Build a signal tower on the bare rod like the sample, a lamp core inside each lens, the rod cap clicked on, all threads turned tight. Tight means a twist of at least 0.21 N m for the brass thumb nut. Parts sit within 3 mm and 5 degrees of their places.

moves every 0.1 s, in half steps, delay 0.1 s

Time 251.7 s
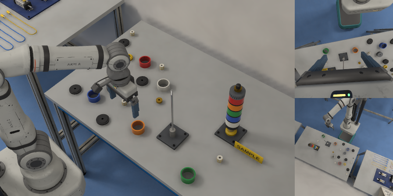C549 R465769476500600501433499574110e378692447

hold
B504500500
B513500500
B525500500
B535500500
B541500499
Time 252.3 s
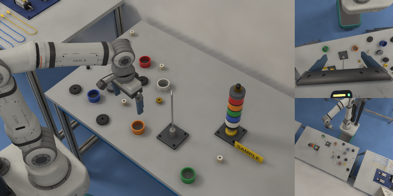C549 R472769482500600501433499574110e385692453

B542500499
B539500499
B530500499
B518500499
hold
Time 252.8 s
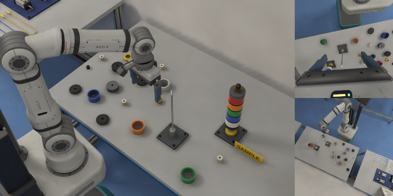C549 R485769494499600501433499574110e397692465

hold
hold
hold
hold
hold
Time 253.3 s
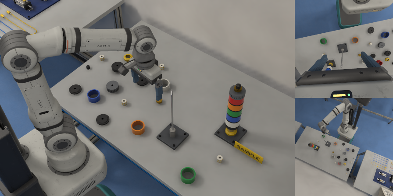C549 R485769494500600501433499574110e398692465

R497506509498496501460 B500500500
R495514523496490501460
R490524541495484504460
R486532555494478506465
R483540571490470507500
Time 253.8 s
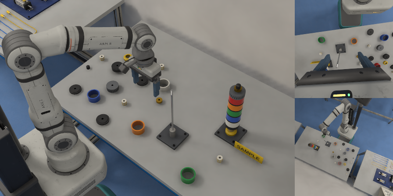C549 R483773502497600497425500567081e402691466

R480546580488466508500
R479550585488466508500
R479550585490466507500
R479548586490464507500
R479548586487464506500
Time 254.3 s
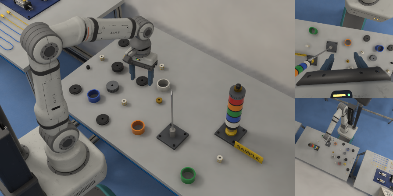C549 R477786523494599484408500540064e415693477

R481550584487466506500
R483550583489466504500
R481548584489466504500
R481548586486464502500
R483548585486464502500
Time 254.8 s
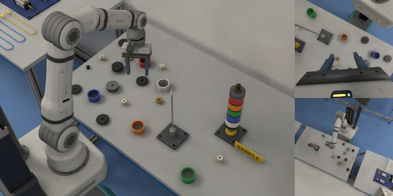C549 R472799546497595470400500509064e426698497

R483548585487466500500
R483548585487466500500
R483548585487464498500
R484548587487464498500
R484548587488466495500
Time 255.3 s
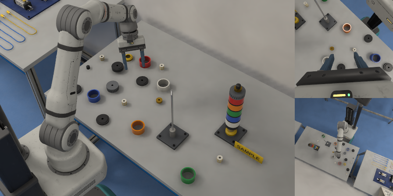C549 R468812568509591459403500477064e429710520

R484548587488466495500
R486548586488466495500
R486548586487464494500
R486548588489464493500
R484548589489464493500
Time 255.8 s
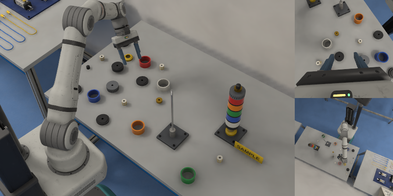C549 R464825591527585454414500448064e425727541

R486548588489466491500
R487548590491466490500
R485548591491464490500
R485546591490464489500
R487546590492466488500
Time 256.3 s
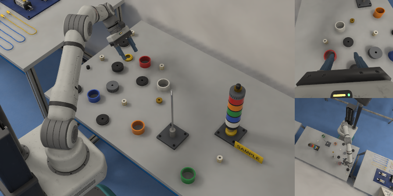C549 R460837614548577458435499424064e418750557

R488542581494468489500
R490534568495472491500
R493524551498480492500
R496516535498488494500
R500508519499492498500
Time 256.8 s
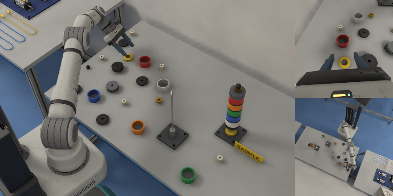C549 R458846631562571466452499412064e413769564

R499504509
R499500504502498499500
hold
hold
hold
R497510497
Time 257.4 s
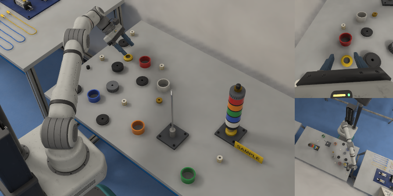C549 R458846632562571467454500411064e413770565

R496520495
R496532493
R496540495
R496540495
R497532497
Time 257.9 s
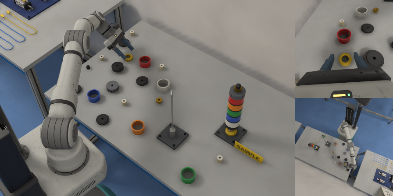C549 R457855630562571467454500411064e412773565

R499518498
R500512500
hold
hold
hold
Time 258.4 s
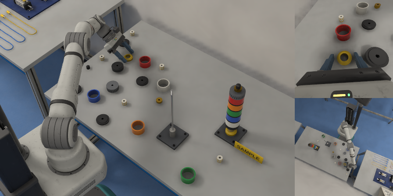C549 R457857630562571467454500411064e412775566

R500498500500500500471
hold
hold
hold
hold
hold
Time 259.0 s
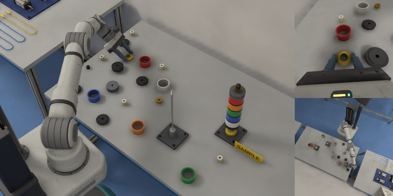C549 R457857630562571467454500411047e412775566

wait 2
R500486500
R501470497
R504450486
R510436472
R520426452
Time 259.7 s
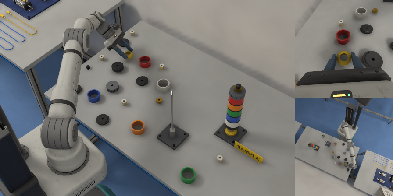C549 R458848628563571467454500411047e413765563

R529426434
R534428422
R534432416
R534436416
R536436415498502501500
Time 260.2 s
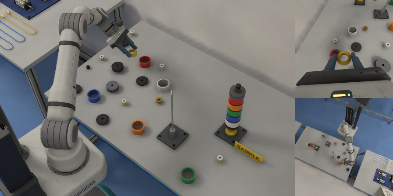C549 R466830608563571468454500411047e417737550

R536436415
R536438415
R534436416
R534436418
R534434418
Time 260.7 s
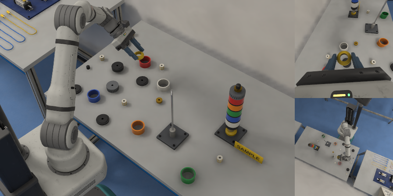C549 R475814586562571467453500412047e420717532

R534434418
R534434418
R534436418
R534436416500502500500
R536438415
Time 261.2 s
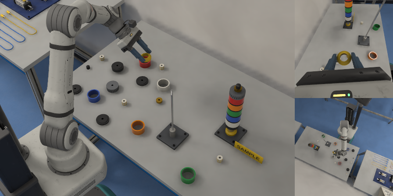C549 R484797564562571467453500412047e420703511

R536440415497502499500
R537442412497504499500
R536446411
R538450408
R539458406500502500500
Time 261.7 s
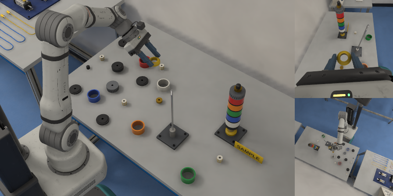C549 R494782541562571466452500413047e417695490

R539464406500504500500
R540472403499506498500
R540482403
R536496409498504501500
R531504421498506501500
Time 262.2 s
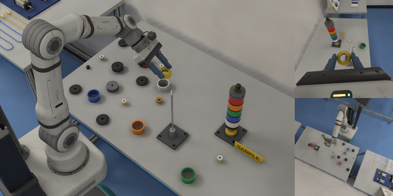C549 R504776516560571464449500414047e412692476

R523508442
R517510461
R510508478500502500500
R505504488
R503502495
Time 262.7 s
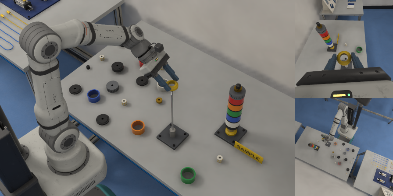C549 R508778506559571462446500416047e412692474

hold
R500500500
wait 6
R499500496
R496502495
R497508497
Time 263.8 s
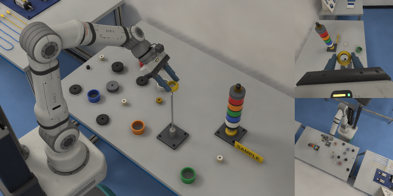C549 R508779506559571462446500416047e412692474

R497520499
R500538500
R500556500
R500578500
R501594502
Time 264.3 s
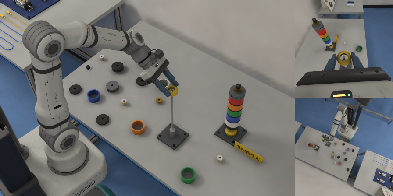C549 R508788505559571462446500416047e417693478

R500602500
R498602501
R498602501
R498602501
R498602501
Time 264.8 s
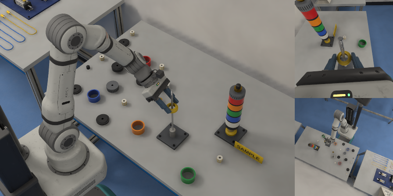C549 R508815505560570461446500416047e433699493

R498598501
R498588501
R500576500
R499554498
R500536500501500502500
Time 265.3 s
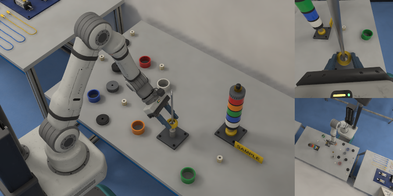C549 R508838505560570461446500416047e448710506

R498520501
hold
R500502500
hold
hold
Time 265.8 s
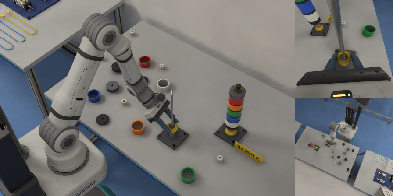C549 R508842505559571461446499416047e450712508

R500506500
R499512498
R502514499
R502514499
R500518500
R498524501
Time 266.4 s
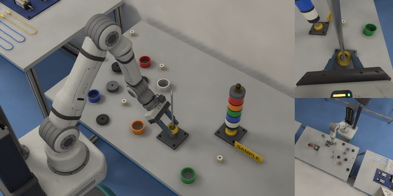C549 R508845505559571461446499416047e453715510

R500530500
R500536500
R500530500
R498520501
R498510501
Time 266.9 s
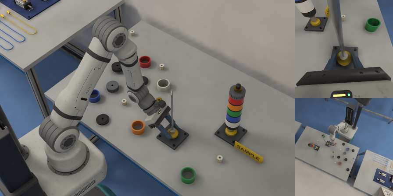C549 R508853505559571461446499416047e457721514

R498506501
hold
hold
hold
R500500500500500500515
hold
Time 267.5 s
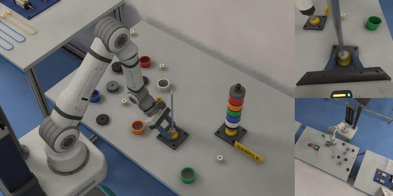C549 R508854505560570461446500416047e458721514

hold
hold
hold
hold
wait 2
R487496506
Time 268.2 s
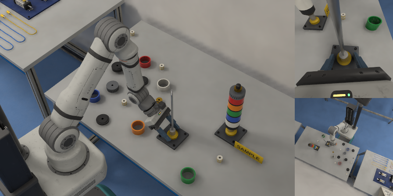C549 R508854505560570461446500416062e458721514

R475492514
R459484528
R448478540500500500514
R441468557
R440462570
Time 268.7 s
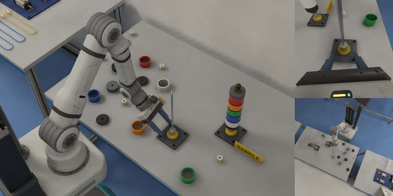C549 R497849514560570461446500416062e447717519

R444462581
R446468587
R448474592
R450480594
R451484596
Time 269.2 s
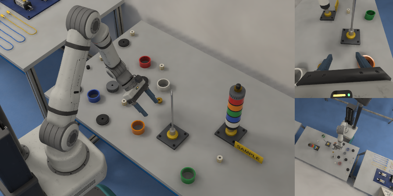C549 R483841537559571461446499416076e431715525

R451490596502500499500
R451494596
R453496595
R453498597
R451502598
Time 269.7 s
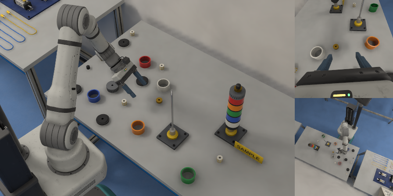C549 R470840562559571462446500416076e422720535

R451504598
R451506596
R451508596
R451510596
R451512596
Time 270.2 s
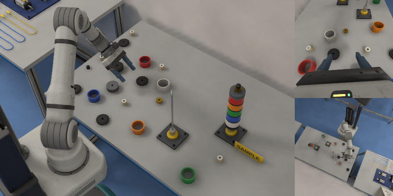C549 R457841587559571462446500416076e414731547

R453514595
R456518586
R462518571
R473514553
R481510538
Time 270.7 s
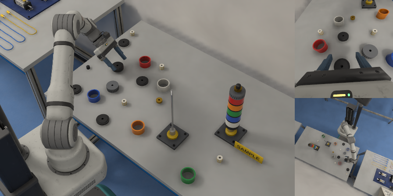C549 R446845608559571462446499416076e408746557

R488508523
R493504511499500498500
hold
R501500502
hold
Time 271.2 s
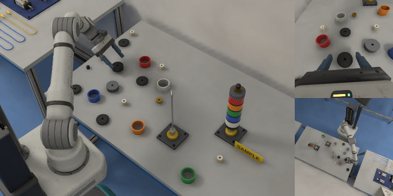C549 R444847611559571461446500416076e407750558

hold
R499514498
R499528498
R499538498
R500536500
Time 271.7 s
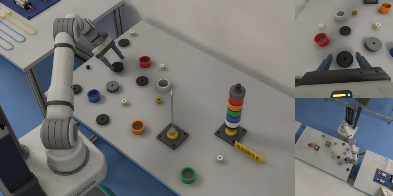C549 R444852611559571461446500416076e407753560

R499528498
R500516500
R500506500
hold
R500500500500500500471
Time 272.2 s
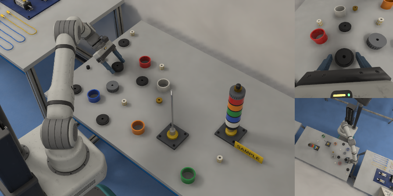C549 R444856611560570461446500416076e407756561

hold
hold
hold
hold
hold
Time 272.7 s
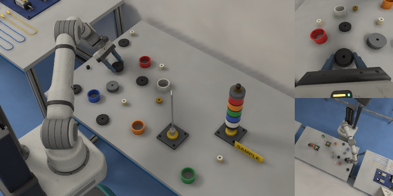C549 R444856611560570461446500416058e407756561

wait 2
R499486498
R501470497
R506448487
R513434475
R526424456
R535422440500500500500
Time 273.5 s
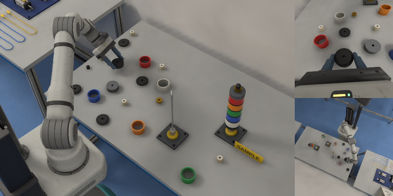C549 R446844607560571462446500416058e408743555

R543424430
R543428425
R545430425
R545432425
R547432424
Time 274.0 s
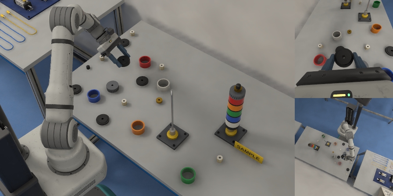C549 R457825589560571462446500416058e414722538

R546432422
R544432423
R545432425
R545432425
R547432424
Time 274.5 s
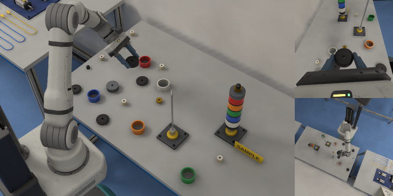C549 R470808569560571462446500416058e417706518

R546434422
R546436422
R546436422
R548438421
R550442419
